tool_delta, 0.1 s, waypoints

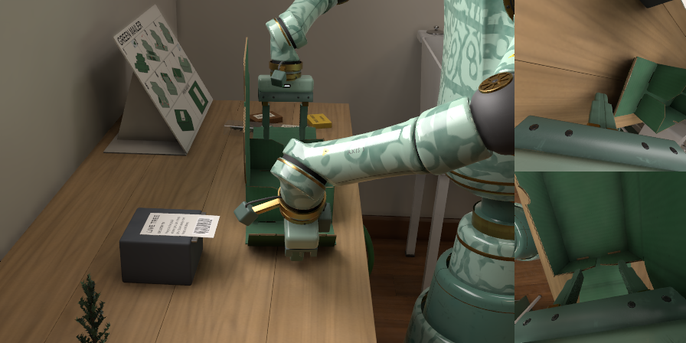R 59 507 1431, -1 100 -8, -100 -1 -2, 63. L 66 562 1019, 0 88 47, -1 -47 88, 0. Base. Camera 1391, 0 38 92, 100 0 0

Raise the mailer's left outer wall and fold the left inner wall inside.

R499501506502499500501 L500502504499500500500 B500500500
